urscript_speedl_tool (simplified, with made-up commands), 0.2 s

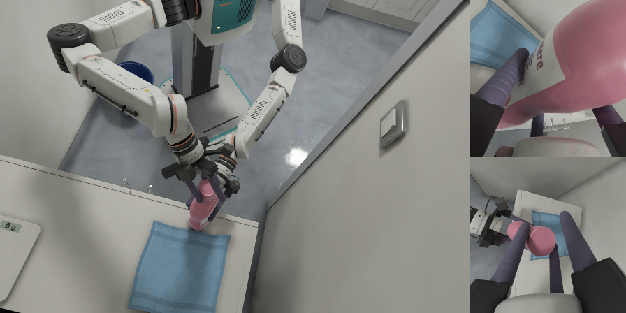R 55 763 248, 47 77 -43, 57 -64 -52, 58. L 21 950 253, -50 16 -85, -50 -86 14, 85. Camera 1046, 13 90 42, 99 -14 0

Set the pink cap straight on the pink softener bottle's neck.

right: speedl(in_tool([0.001, -0.016, 0.020, 0.00, 0.00, 0.00]), a=5)
right: rq_move(175)
left: speedl(in_tool([0.000, 0.000, 0.000, 0.00, 0.00, 0.00]), a=5)
left: rq_move(88)
